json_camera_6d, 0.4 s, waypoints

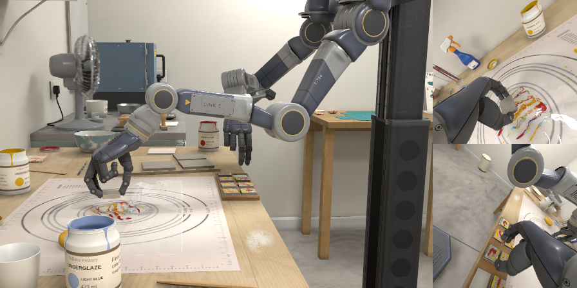R 74 39 1354, 0 99 17, 4 17 -98, 46, tips 15 16 125, 24 77 126, 6 78 126, -10 40 66, -21 39 60. L -236 104 1099, 0 99 17, 97 -4 24, 33, tips 15 -24 124, 24 -72 125, 7 -72 125, -10 -41 57, -22 -41 52. Base. Camera 1206, 0 -99 -17
{"right": {"position": [0.074, 0.039, 1.354], "rotation": [0.999, -0.007, 0.044, 0.044, 0.172, -0.984], "gripper": 0.046, "thumb": [0.015, 0.016, 0.125], "index": [0.024, 0.077, 0.126], "middle": [0.006, 0.078, 0.126], "ring": [-0.010, 0.040, 0.066], "little": [-0.021, 0.039, 0.060]}, "left": {"position": [-0.236, 0.104, 1.099], "rotation": [-0.242, -0.168, 0.956, 0.970, -0.037, 0.239], "gripper": 0.033, "thumb": [0.015, -0.024, 0.124], "index": [0.024, -0.072, 0.125], "middle": [0.007, -0.072, 0.125], "ring": [-0.010, -0.041, 0.057], "little": [-0.022, -0.041, 0.052]}, "base": [0.000, 0.000, 0.000]}

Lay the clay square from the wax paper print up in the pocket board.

{"right": {"position": [0.074, 0.039, 1.354], "rotation": [0.999, -0.007, 0.044, 0.044, 0.172, -0.984], "gripper": 0.046, "thumb": [0.015, 0.016, 0.125], "index": [0.024, 0.077, 0.126], "middle": [0.006, 0.078, 0.126], "ring": [-0.010, 0.040, 0.066], "little": [-0.021, 0.039, 0.060]}, "left": {"position": [-0.237, 0.100, 1.097], "rotation": [-0.242, -0.168, 0.956, 0.970, -0.038, 0.239], "gripper": 0.019, "thumb": [0.016, -0.036, 0.121], "index": [0.023, -0.065, 0.123], "middle": [0.006, -0.066, 0.123], "ring": [-0.010, -0.042, 0.056], "little": [-0.022, -0.042, 0.051]}, "base": [0.000, 0.000, 0.000]}
